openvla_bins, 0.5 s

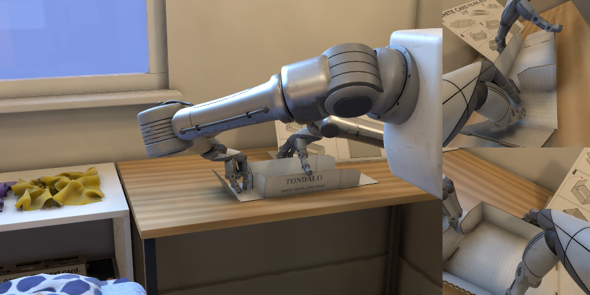R 212 67 1568, -21 97 11, -31 -17 94, 104, tips 6 -37 116, 26 135 119, 7 135 120, -11 139 112. L 58 117 1530, 24 93 26, -64 36 -68, 1, tips 17 -39 134, 17 -65 135, 6 -47 80, -11 -44 71. Base. Camera 1305, -1 -96 -27

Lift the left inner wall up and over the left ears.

136 134 132 128 128 128 255 129 129 129 128 128 128 128 129 127 128 128 128 128 128 128 128 128 128 41 127 131 128 128 128 128 128 128 128 128 128 128 128 128 128
